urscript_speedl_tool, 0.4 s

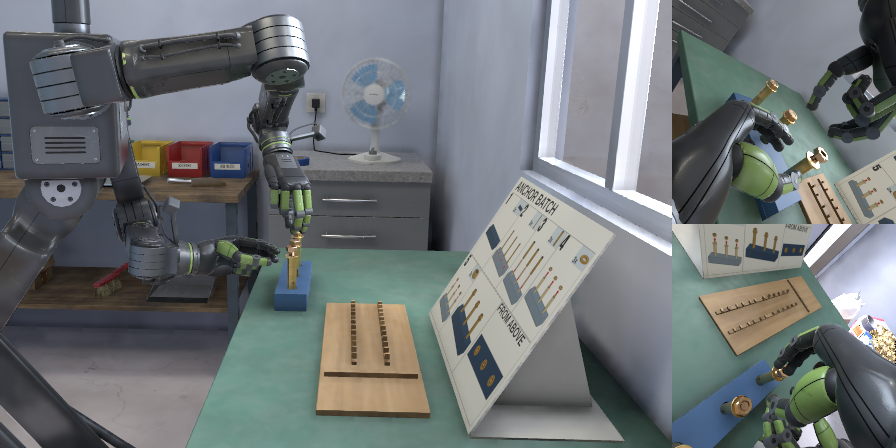R -76 290 1237, -2 100 -1, 43 0 -90, 30, tips 15 24 124, 24 69 125, 6 69 125, -10 40 66, -21 40 59. L -122 350 1211, 97 14 -21, -21 0 -98, 30, tips 15 -24 124, 23 -69 126, 6 -69 125, -10 -40 66, -22 -40 59. Base. Camera 441, 0 23 97, 100 -2 0

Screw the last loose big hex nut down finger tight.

speedl(in_tool([-0.022, 0.042, 0.000, 0.00, 0.02, -1.85]), a=5) # right
rq_move(175) # right
set_thumb([0.000, 0.000, 0.000]) # right
set_index([0.000, 0.000, 0.000]) # right
set_middle([0.000, 0.000, 0.000]) # right
set_ring([0.000, 0.000, 0.000]) # right
set_little([0.000, 0.000, 0.000]) # right
speedl(in_tool([0.000, 0.001, 0.001, 0.00, 0.00, 0.00]), a=5) # left
rq_move(174) # left
set_thumb([0.000, 0.000, 0.000]) # left
set_index([0.000, 0.000, 0.000]) # left
set_middle([0.000, 0.000, 0.000]) # left
set_ring([0.000, 0.000, 0.000]) # left
set_little([0.000, 0.000, 0.000]) # left
set_base([0.000, 0.000, 0.000])
